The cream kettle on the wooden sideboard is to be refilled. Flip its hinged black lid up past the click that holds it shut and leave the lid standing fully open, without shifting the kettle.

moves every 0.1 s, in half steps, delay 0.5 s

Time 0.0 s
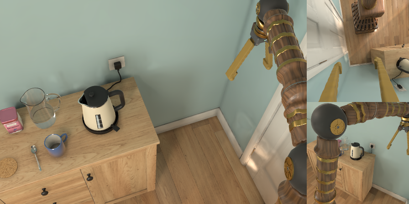C558 R600785465500600500406500466140

hold
R488502500500502500500
R471504502500508500500
R448506504500514500500
R429506506500518500500
R413508507500522500500
R401510507501526502500
R395512508499526503500
R395512508499526503500
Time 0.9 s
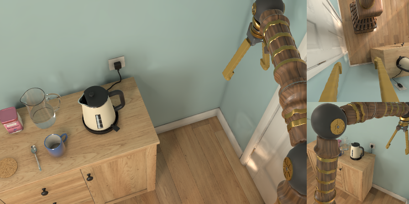C558 R592786466500600500404500474140

R395512508499528503500
R394512507502528503500
R395512508502526503500
R395512508499526503500
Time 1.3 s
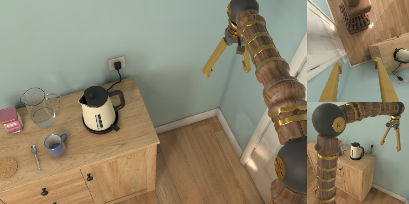C558 R570789467501600500400501492140

R395514508499528503500
R395514508500528504500
R395514508500526504500
R395516508499526503500
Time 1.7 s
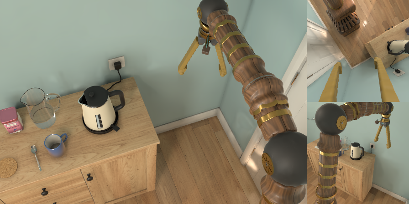C558 R547792469501600500401501513140

R395514508501526502500
R395518508501526502492
R395518508500528504500
R395520508500528504484
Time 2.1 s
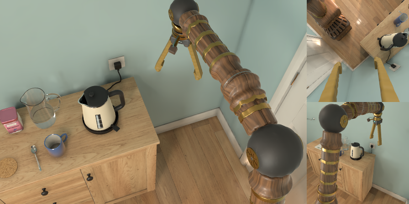C558 R523795470501600500406501533140

R396520507499526503500
R396522507499526503482
R398524509499526503500
R398526509502526503490
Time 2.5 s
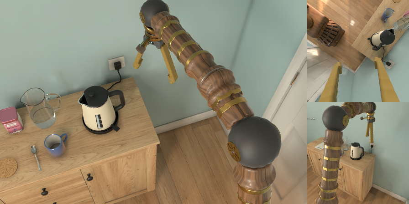C558 R500799472501600500415501553138

R398530509502528503500
R399532508501528502488
R402538509499526503500
R403542506499526503489
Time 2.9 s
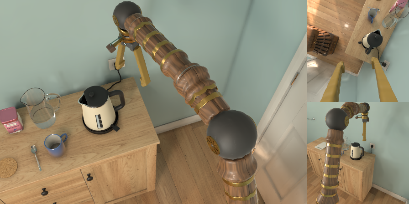C558 R480803474501600499426501567116

R413548507501526502500
R426552506501522502500
R444550504500520504500
R462548502499516503500
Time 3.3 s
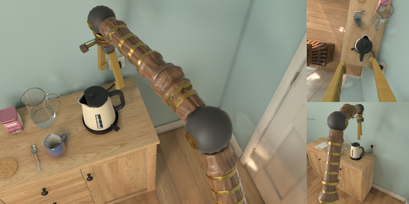C558 R458810475501600500441501581100

R478542502501512502500
R489534502
R497518499
R500510500
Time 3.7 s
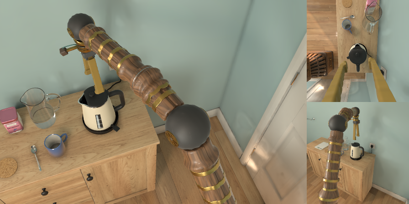C558 R441821476501600500456501590092

R500504500
hold
hold
R502500499500500500460
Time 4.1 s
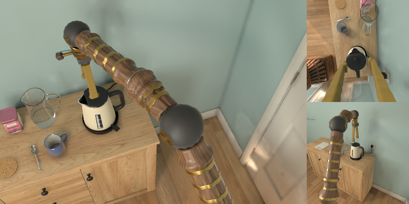C558 R438829477500600500461500592092

R505510497500502500460
R510524494500504500460
R516534492500504500500
R516536492
R510534494500502500460
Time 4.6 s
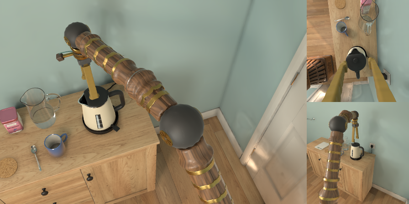C558 R438830477500600500461500592092

R503530498500502500460
R500520500500500500468
R500512500
hold
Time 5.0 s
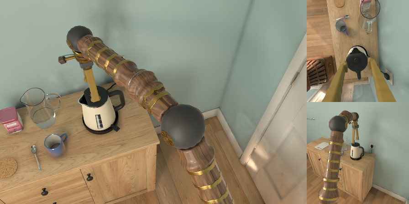C558 R441836475500600500463500593083

hold
R502500499500500500481
hold
hold
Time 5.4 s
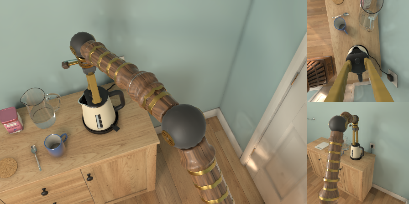C558 R441841475500600500464500593048

R500500500
hold
R500498500499500503500
R503494501498500504500
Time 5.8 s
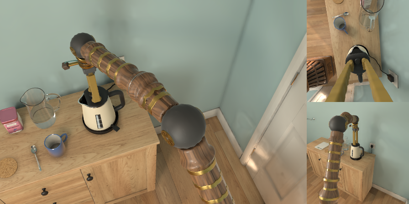C558 R442842475500600500464500593031

R503490501497500507500
R506484501496500512500
R508482502493500516500
R510478505493500519500
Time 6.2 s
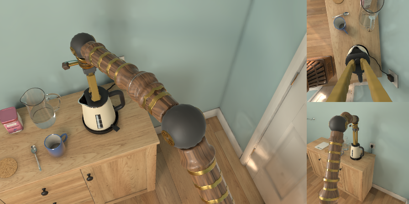C558 R441842475499600500464500593021

R516476507492500521500
R520476506491500524500
R521478508491500524500
R524480509491500524500
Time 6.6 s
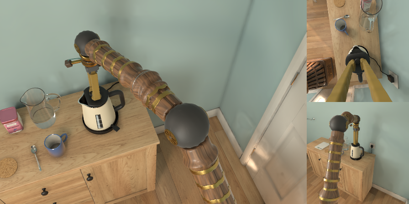C558 R443839475491600496464500593021

R527482509490500525500
R530484510490500525500
R530488510490500522500
R530490510492500521500
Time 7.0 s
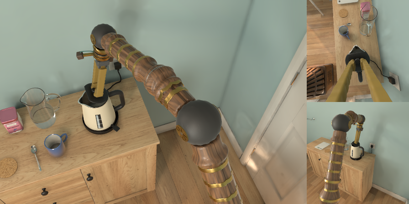C558 R446834476476597491464500593021

R528494511492500521500
R525496510493500519500
R521496508493500516500
R518496506496500512500
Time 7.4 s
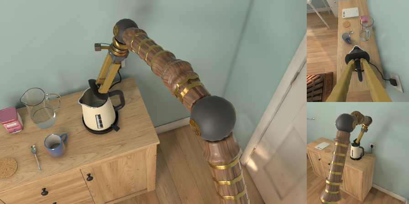C558 R452831479458589484464500593021

R512498504498500508500
R507496503499500506500
hold
R503496501
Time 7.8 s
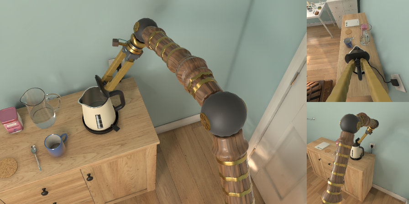C558 R457830481445581479464500593021

hold
hold
R500498500498500501539
hold
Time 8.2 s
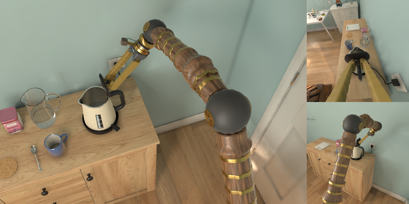C558 R459830482440577477464500593021

R500498500498500504500
hold
R502498499499500503500
R503498501499500503500
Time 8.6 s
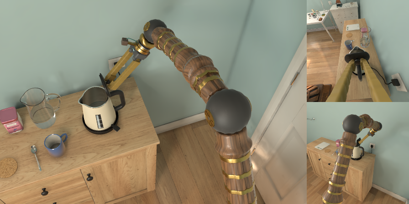C558 R459830482440577477464500593021

R509492504
R519480507
R533460512
R543444516
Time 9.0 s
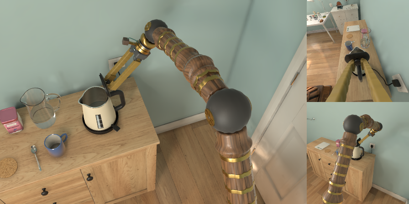C558 R459830482438575476464500593031

R542432514
R535430511
R524442509
R512460504
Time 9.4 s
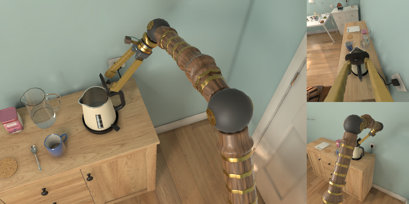C558 R464825483438574476464500593060

R504478502
hold
hold
hold
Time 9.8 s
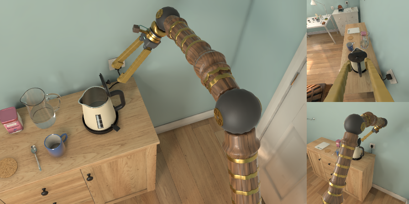C558 R471811486438575476464500593060

hold
hold
hold
hold
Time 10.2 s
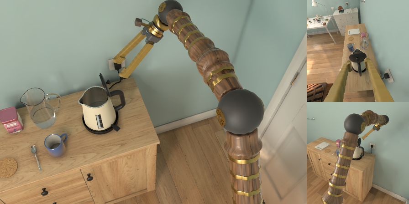C558 R472809486438575476464500593060

hold
hold
hold
hold
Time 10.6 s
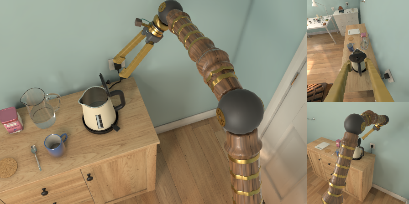C558 R472809486438574476464500593060

hold
hold
hold
hold
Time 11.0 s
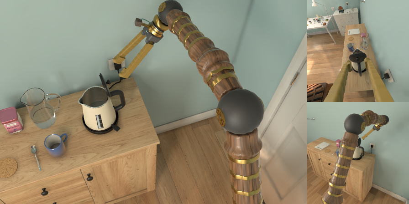C558 R472809486438574476464500593060

done
